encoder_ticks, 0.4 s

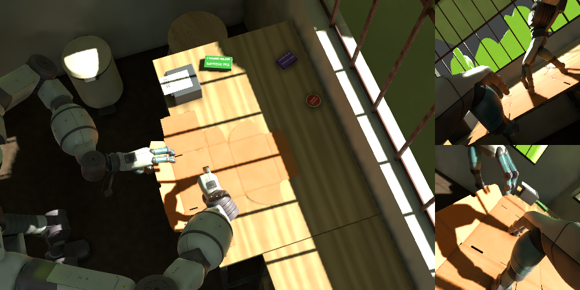R joints 123 34 -129 90 -37 30 106, 716 -71 790, 2 3 -100, 2 100 3, 119, tips 21 -13 151, 30 130 154, 6 130 154. L joints 54 45 -72 133 -33 -79 81, 590 77 836, 61 0 -79, -79 2 -61, 70, tips 22 -11 153, 30 -101 155, 6 -101 154. Torso joints 443. Base. Camera 618 -657 2644, 9 38 -92, 95 -30 -3
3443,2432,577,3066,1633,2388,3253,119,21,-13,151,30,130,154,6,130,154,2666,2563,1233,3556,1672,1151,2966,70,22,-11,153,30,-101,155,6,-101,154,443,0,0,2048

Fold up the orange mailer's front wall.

3452,2404,547,3054,1623,2386,3282,118,22,-8,153,30,130,154,3,132,156,2777,2535,1313,3526,2022,1104,2853,54,21,-19,153,30,-102,155,6,-101,154,441,0,0,2048
